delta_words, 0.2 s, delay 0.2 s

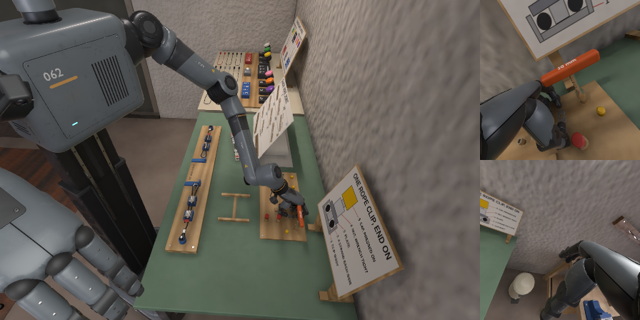R -163 263 106, 0 100 0, 88 0 -47, 96, tips 17 -13 122, 29 106 123, 6 107 125, -18 107 121. L 212 788 528, -3 99 -16, -100 -4 -6, 15, tips 18 -24 108, 26 -68 109, 6 -43 75, -13 -40 66. Base. Camera 794, 1 68 73, 100 -2 0

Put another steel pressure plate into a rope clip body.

R right 0 L down 1 close 7t500495500i500505500m500500500r500500499
